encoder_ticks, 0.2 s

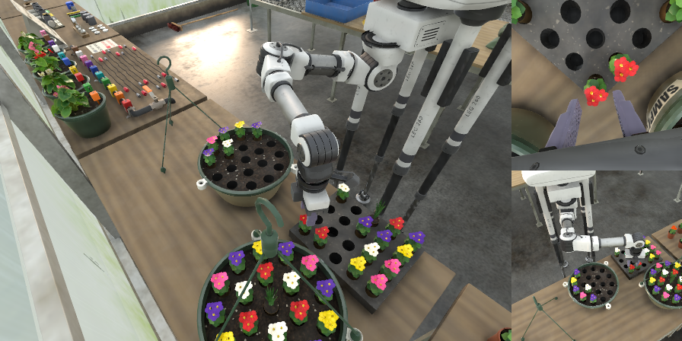R joints 12 105 -91 96 -75 87 -82, 662 315 974, -1 0 -100, 26 97 0, 42. Torso joints 634. Base. Camera 910 635 1557, -23 -64 -73, -92 39 -5
2184,3243,1008,3136,1199,3042,1117,42,634,0,0,2048

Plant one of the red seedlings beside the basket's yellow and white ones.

2187,3238,1003,3142,1194,3037,1119,42,634,0,0,2048
